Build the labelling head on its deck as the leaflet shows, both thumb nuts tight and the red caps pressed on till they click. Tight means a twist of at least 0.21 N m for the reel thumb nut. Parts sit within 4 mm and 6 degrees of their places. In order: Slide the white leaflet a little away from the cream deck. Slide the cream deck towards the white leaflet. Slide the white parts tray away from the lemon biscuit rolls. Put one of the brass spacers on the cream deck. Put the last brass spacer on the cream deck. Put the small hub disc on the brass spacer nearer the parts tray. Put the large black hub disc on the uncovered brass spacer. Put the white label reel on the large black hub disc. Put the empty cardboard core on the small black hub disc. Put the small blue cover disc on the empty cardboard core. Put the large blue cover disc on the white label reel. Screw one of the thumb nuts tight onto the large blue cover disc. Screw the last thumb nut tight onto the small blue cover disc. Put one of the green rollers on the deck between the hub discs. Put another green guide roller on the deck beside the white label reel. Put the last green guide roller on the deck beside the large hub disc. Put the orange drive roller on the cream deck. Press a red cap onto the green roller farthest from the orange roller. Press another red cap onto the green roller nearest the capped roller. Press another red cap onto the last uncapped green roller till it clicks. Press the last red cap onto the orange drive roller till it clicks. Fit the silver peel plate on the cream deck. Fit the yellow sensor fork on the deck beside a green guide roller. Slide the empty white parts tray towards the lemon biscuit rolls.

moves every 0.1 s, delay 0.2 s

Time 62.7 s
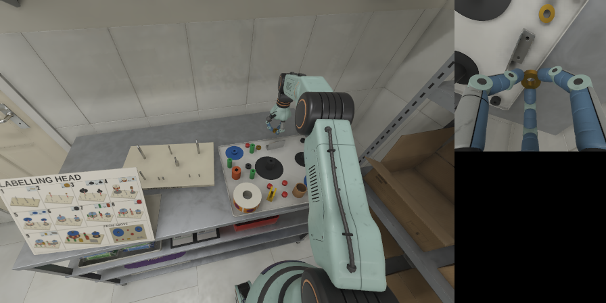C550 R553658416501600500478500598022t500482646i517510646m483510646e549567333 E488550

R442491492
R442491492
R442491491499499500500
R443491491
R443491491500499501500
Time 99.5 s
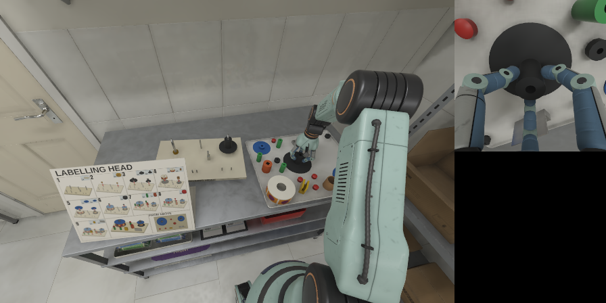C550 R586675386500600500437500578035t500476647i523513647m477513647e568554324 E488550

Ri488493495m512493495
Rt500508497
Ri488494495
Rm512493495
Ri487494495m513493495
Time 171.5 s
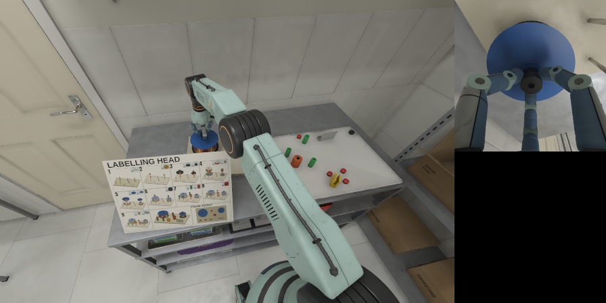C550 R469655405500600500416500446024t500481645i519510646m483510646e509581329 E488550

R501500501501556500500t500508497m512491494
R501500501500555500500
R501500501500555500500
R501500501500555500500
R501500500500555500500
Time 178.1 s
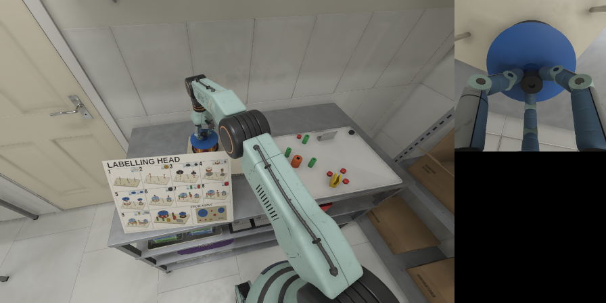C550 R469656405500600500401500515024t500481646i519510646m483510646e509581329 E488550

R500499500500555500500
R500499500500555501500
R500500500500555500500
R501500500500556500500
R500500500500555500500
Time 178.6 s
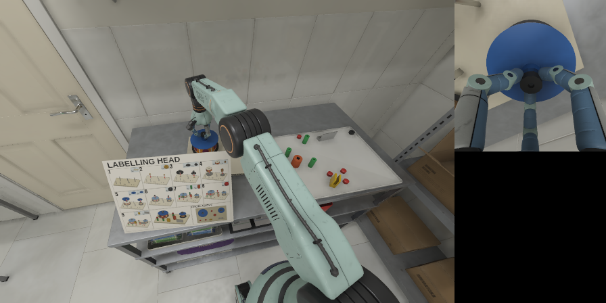C550 R469656404500600500463500593024t500481646i519510646m483509646e509580328 E488550

R500499500501555500500i485495493
R500499500500555500500
R500500500500555500500
R500500500500556500500
R500499500500556500500
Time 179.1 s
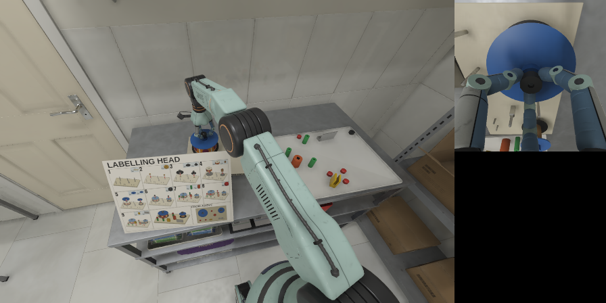C550 R469656404500600500561500579024t500481646i518511646m483509646e509580328 E488550

R500500501500555500500
R500500501501554500500
R500499500501555500500i487494494
R500499500500555500500t500506498i493497497m508496497
R500500501500555500500t500501500i499500500m501500500
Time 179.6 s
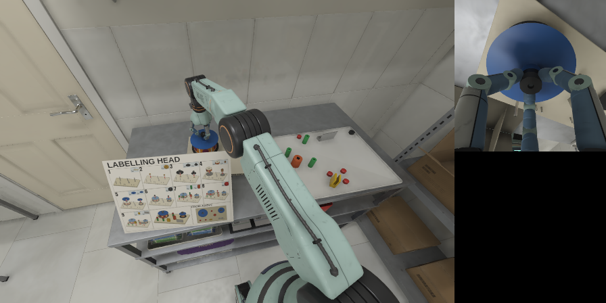C550 R468656404500600500599500487024t500481646i517511646m482509646e509580328 E488550

R500500501500534500500t500498500i502501500m498501500
R500500500500491500500t500496500i503502500m497502500
R500500499500458500500
R500500499500446500500
R501500499500445500500t500498500i501500500m499501500
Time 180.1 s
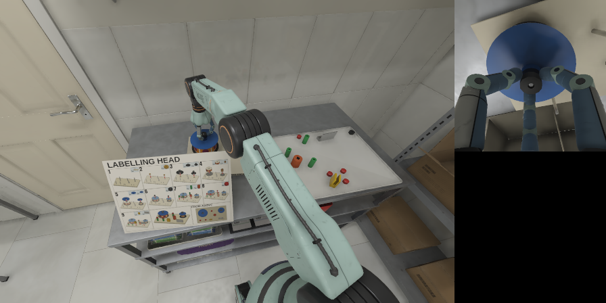C550 R468656404500600500591500457031t500477646i520513646m479511647e509580328 E488550

R501500500500445500500t500498500i501500500m499501500
R501500500500445500500m499501500
R501500500500445500500i501500500
R501500500500445500500
R500500500500445500500
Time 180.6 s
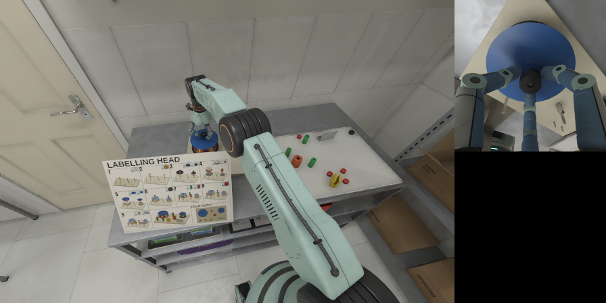C550 R469656404500600500588500548034t500475646i522513646m478512647e509579328 E488550

R500500501500445500500
R501500501500445500500
R501500500500445500500
R500499500500445500500
R500500501500445499500
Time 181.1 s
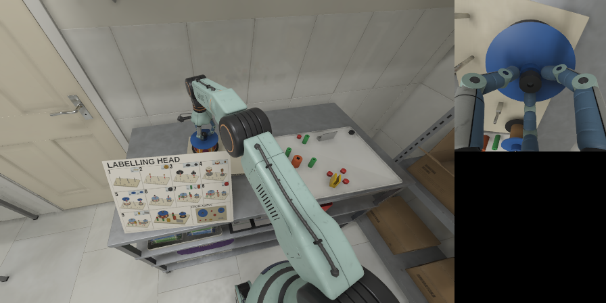C550 R469656404500600500503500600035t500475646i522513646m478512647e509579328 E488550

R500500501500445499500
R500500501500445500500
R500500500500445500500
R500500500500445500500
R499500501500445500500
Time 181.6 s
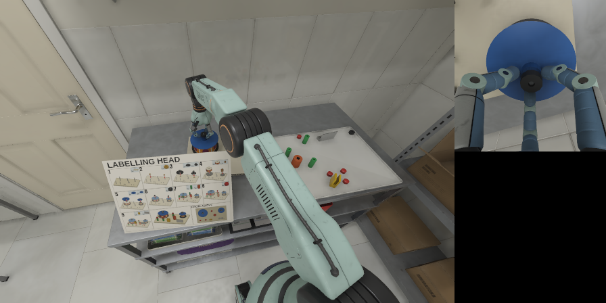C550 R469656405500600500415500553035t500475646i522513646m478512647e509580328 E488550

R499500501500445500500
R499501500500445499500
R499500500500445499500
R499500500500445500500
R499500500500445500500
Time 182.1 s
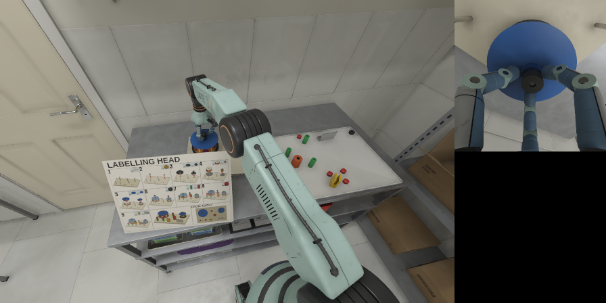C550 R469656405500600500411500454035t500475646i522513646m478512647e509581329 E488550

R500499500500445500500
R499500499500445500500t500505500i496498500m505498500
R499500499500445500500
R500500500500455500500i496498500
R500500500500477500500t500505500i500499500m505497500
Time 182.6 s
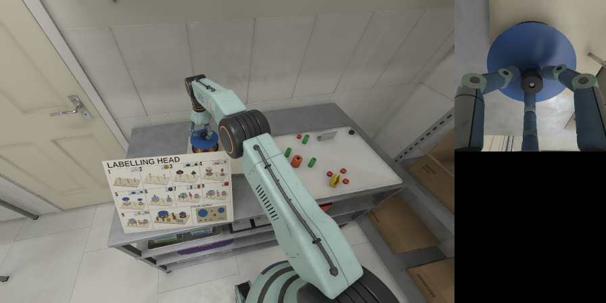C550 R468656404500600500495500400031t500477646i521512647m480512647e509581328 E488550

R500500500m501500500
Rt500501500i498498499m503499499
Rt500504497i491495496m507496496
R500500500500511500500t500508496i487492494m513493494
R500500501500532500500t500512494i483491492m517491491
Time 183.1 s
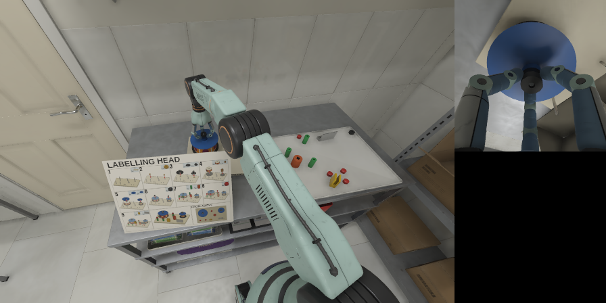C550 R468656404500600500526500403027t500480647i520512647m481511647e509581328 E488550

R501500501500549500500
R501499501500554500500t500512494i482491491m517490490
R501499501500555500500t500513494i480490490m519488489
R501499501500555500500t500515492i478489487m521487487
R501499500501555500500t500516492i477488487m522486487
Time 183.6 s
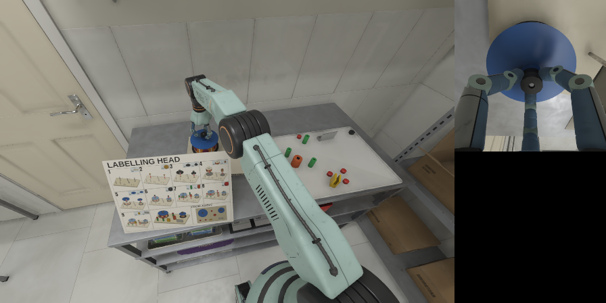C550 R468656405500600500454500411024t500482646i519511646m483510646e509581329 E488550

R501499500501555500500
R500499500500555500500
R501499501500556500500
R501499500500555500500
R501499500500555500500
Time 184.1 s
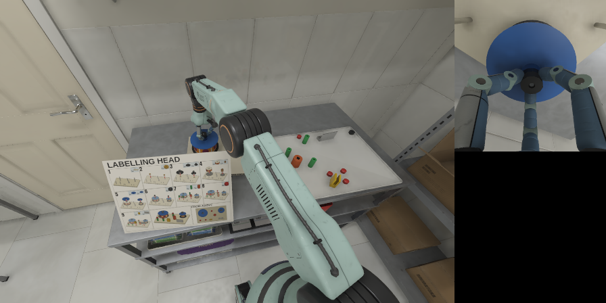C550 R469656405500600500400500494023t500482646i519510646m484510646e509580328 E488550

R500499500500555500500i476489487m521487487
R500499500500555500500
R500499500500555500500
R500499500500555500500
R500499500501555500500
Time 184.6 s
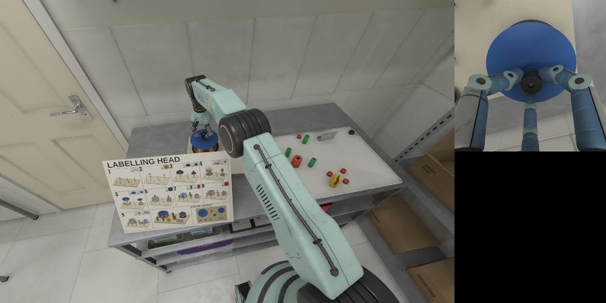C550 R469656404500600500454500589023t500481646i519510646m484509646e509580328 E488550

R500499500501555500500
R500499500500556500500i476491487
R500499500500555501500
R500499500501555500500
R500499500500555500500
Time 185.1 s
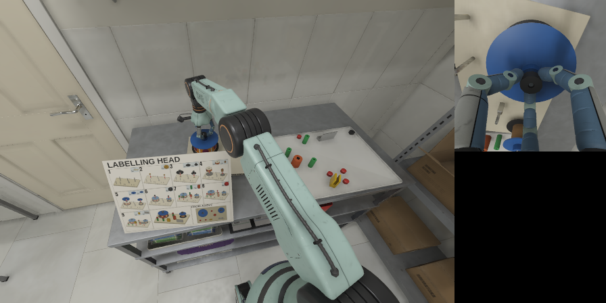C550 R469656404500600500544500590023t500481646i518511646m483509646e509580328 E488550

R500499501500555500500
R500499501500555500500
R500499500500555500500i478489488
R500499500501555500500
R500499501501555500500t500509496i488493494m513493494
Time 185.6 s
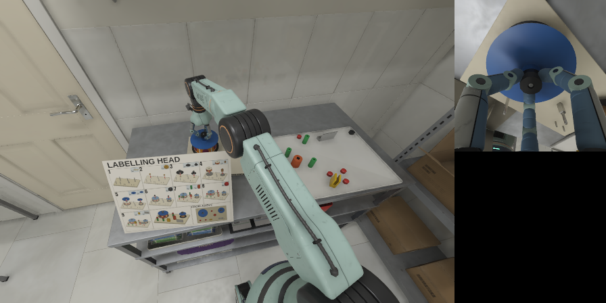C550 R468656404500600499600500507023t500481646i517511646m482508646e509581328 E488550

R500499501500555500500t500501500i499499500m501499500
R500500500500534500500t500498500i502501500m499501500
R500500500500492500500t500496500i503502500m497502500
R500500499500459500500t500496499i503502499m497501499
R501500499500447500500
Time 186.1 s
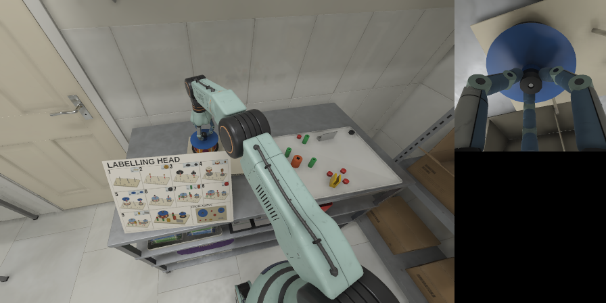C550 R468656404500600500575500434028t500479646i519512647m480510647e509580328 E488550

R501500499500446500500t500498500i501500500m498502500
R501500500500445500500m499502500
R500500500500446500500t500499501i501500501
R500500500500446500500t500499501
R501500500500446500500
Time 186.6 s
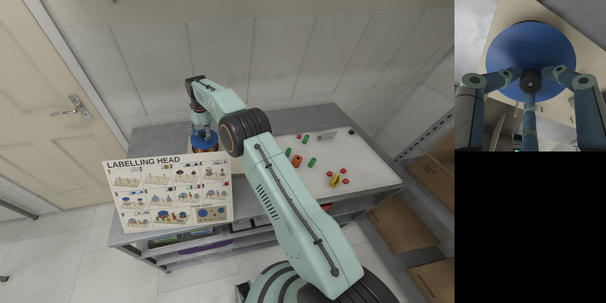C550 R469656404500600500596500527034t500476646i521513646m478512647e509580328 E488550

R501500500500446500500
R501500501500446500500
R500500501500446500500
R500500501500446499500
R500500500500446499500
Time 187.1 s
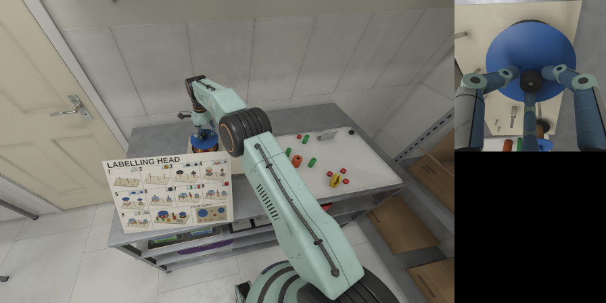C550 R469656404500600500528500596035t500475647i522513647m477512647e509580328 E488550

R500500500500446500500
R500500501500446500500
R500500501500447500500
R500500501499447500500
R500500500500446500500
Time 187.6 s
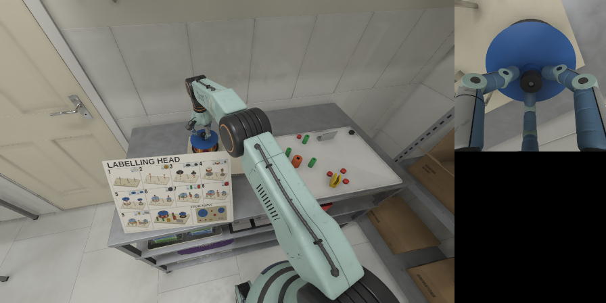C550 R469656405500600501432500574035t500475647i522513647m477512647e509580328 E488550

R500501500500446500500
R499499500500446499500
R499500500500446499500
R499500500500446500500
R499500500500446500500
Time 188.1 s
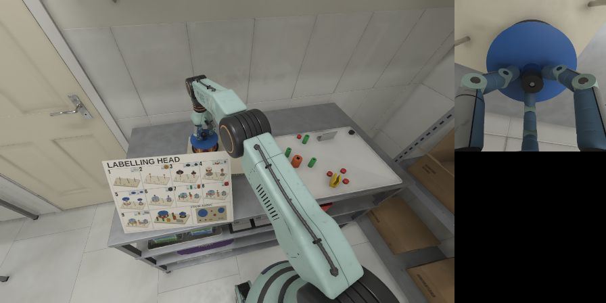C550 R469656405500600500402500481035t500475647i522513647m477512647e509581329 E488550

R500500500500446500500
R499500500500446500500
R499500500500446500500t500505500i496497500m505498500
R499500500500446500500
R500499500500457500500t500506500i495497500
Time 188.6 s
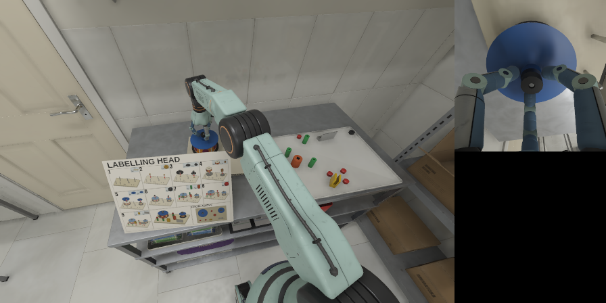C550 R468656405500600500465500406035t500475647i522513647m478512647e509581329 E488550

R500500500500478500500t500505500i500499500m504498500
R500500500t500501500i498498499m501499500
Rt500507497i490493495m510495496
Rt500512494i482489491m516491491
R500500500500511500500t500513494i482489491m517491491
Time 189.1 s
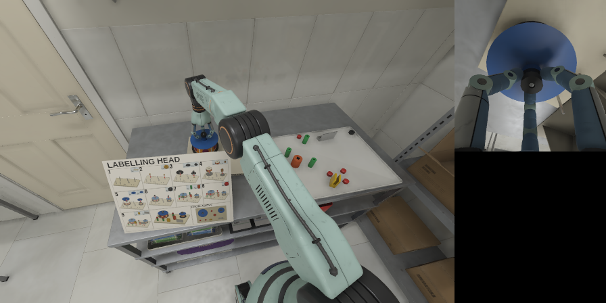C550 R468656404500600500515500401027t500480647i520513647m481510647e509581329 E488550

R500500501500532500500t500512494i483489491m516492491
R501500501500547500500
R501500501500552500500t500513494i481489490m516491491
R501499500500553500500t500514493i479489489m518489490
R501499500500554500500t500516492i476488487m519487488
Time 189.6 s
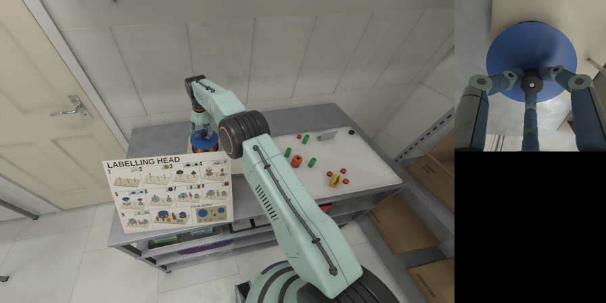C550 R468656405500600500465500406024t500482646i519511647m484511646e509582329 E488550

R501500500500554500500t500517491i475488486m520486487
R501499500500554500500
R501499500500553500500
R500499500500553500500
R500499500501554500500
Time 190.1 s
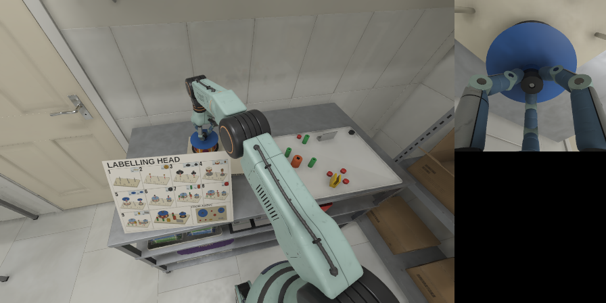C550 R469656405500600500400500490023t500482646i519511647m484511646e509581329 E488550

R500499500501554500500
R500499500500554500500i474489486m519486488
R500499500500554500500
R500499500500549500500
R500499500500538500500
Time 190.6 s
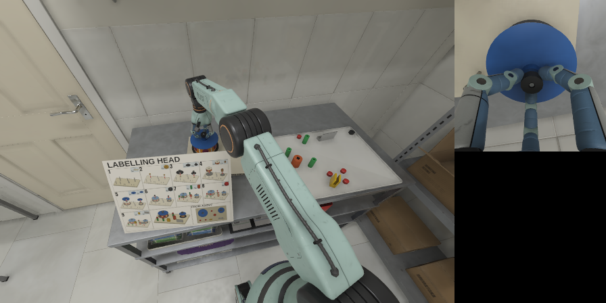C550 R469656404500600500440500580023t500481646i519510647m484510646e509580328 E488550

R500499501500530500500i474491486m519486488
R500499501501527500500
R500499500501527500500
R501499500500527500500
R501499501500528500500
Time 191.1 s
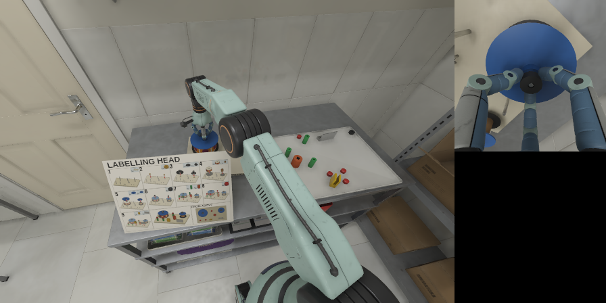C550 R469656404500600500491500600023t500481646i518510647m484509646e509579328 E488550

R501499501500528500500
R500499500500527500500
R500500500500527500500
R500500501500524500500i473494486m517484488
R500499501500517500500
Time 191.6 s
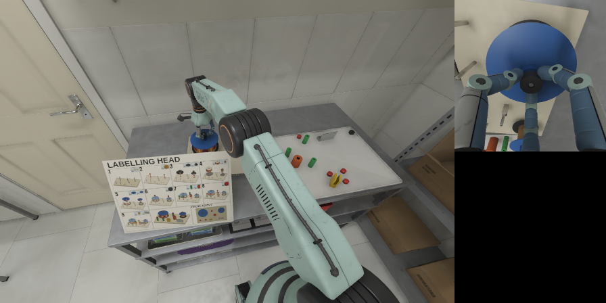C550 R469657404500600500541500591023t500481646i519509647m485511646e509580328 E488550

R500499501501512500500
R501499501501510500500t501517491i473495486m517482487
R501499501500509500500
R500499501500509500500
R500499501500509500500t501517491i472496486m516482487
